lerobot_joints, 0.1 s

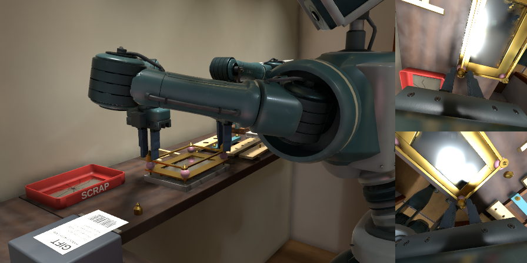R joints 93 14 -82 108 -85 97 -143, 350 15 923, 0 0 -100, 85 -53 0, 26. L joints 106 45 -101 103 101 -88 148, 460 193 923, 1 0 -100, -100 -2 -1, 27. Torso joints 301. Base. Camera -194 821 1191, 60 -76 -23, -79 -62 -2
{"right_j1.pos": 92.7, "right_j2.pos": 13.7, "right_j3.pos": -82.4, "right_j4.pos": 108.1, "right_j5.pos": -84.9, "right_j6.pos": 97.0, "right_j7.pos": -143.4, "right_grip.pos": 23, "left_j1.pos": 106.1, "left_j2.pos": 44.5, "left_j3.pos": -100.7, "left_j4.pos": 102.6, "left_j5.pos": 100.6, "left_j6.pos": -88.1, "left_j7.pos": 148.3, "left_grip.pos": 24, "t1.pos": 300.6, "forward.pos": 0.0, "left.pos": 0.0, "turn_left.pos": 0.0}

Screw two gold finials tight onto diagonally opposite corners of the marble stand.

{"right_j1.pos": 92.7, "right_j2.pos": 13.7, "right_j3.pos": -82.4, "right_j4.pos": 108.1, "right_j5.pos": -84.9, "right_j6.pos": 97.0, "right_j7.pos": -143.4, "right_grip.pos": 0, "left_j1.pos": 106.1, "left_j2.pos": 44.5, "left_j3.pos": -100.7, "left_j4.pos": 102.6, "left_j5.pos": 100.6, "left_j6.pos": -88.1, "left_j7.pos": 148.2, "left_grip.pos": 0, "t1.pos": 300.6, "forward.pos": 0.0, "left.pos": 0.0, "turn_left.pos": 0.0}
